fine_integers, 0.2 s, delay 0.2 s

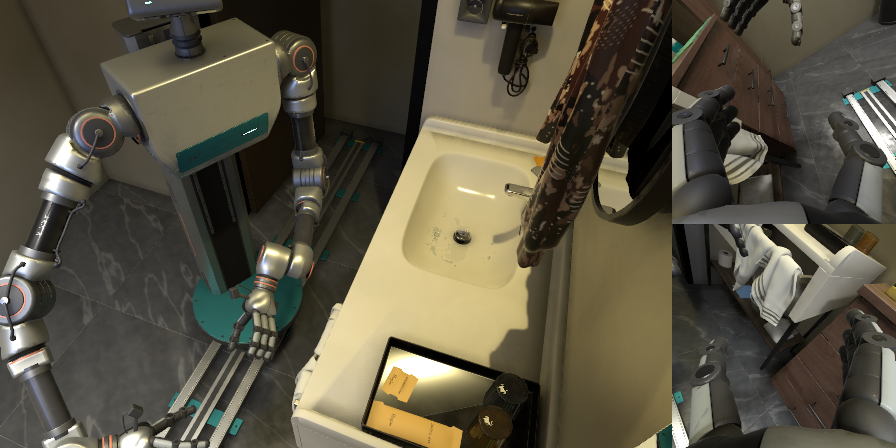R 573 -404 771, 32 90 -31, 87 -14 48, 126, tips 0 -76 145, 23 74 146, 0 74 146, -23 74 146. L 468 -215 751, 51 -76 -39, -79 -23 -57, 105, tips 0 62 146, 23 -61 147, 0 -61 147, -23 -61 147. Camera 1030 -379 1793, -52 42 -74, 64 77 -1
57283,-40371,77119,-14436,-17369,-15384,12610,0,-7578,14463,2303,7384,14639,0,7427,14638,-2303,7447,14648,46766,-21494,75102,16873,-18309,16204,10484,0,6194,14550,2303,-6068,14670,0,-6060,14695,-2303,-6077,14669

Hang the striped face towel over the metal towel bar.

57298,-40373,77098,-14439,-17374,-15377,12610,0,-7524,14473,2303,7450,14639,0,7454,14639,-2303,7451,14631,45012,-21998,78191,16952,-18276,15235,10606,0,6248,14534,2303,-6114,14655,0,-6097,14688,-2303,-6115,14662
